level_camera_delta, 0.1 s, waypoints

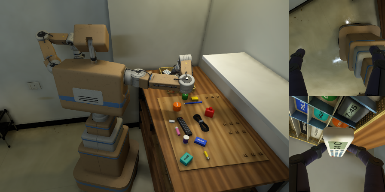R 231 766 1300, -19 75 64, -86 19 -48, 39, tips 0 -28 145, 0 28 146. L -519 787 1357, 0 100 0, 98 0 -20, 126, tips 0 75 146, 0 -74 147. Base. Camera 882, 1 60 80, 100 -1 0

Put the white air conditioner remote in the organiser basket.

R500498559489517506485t500524491i500464485 L500500500500500500500 B500500500
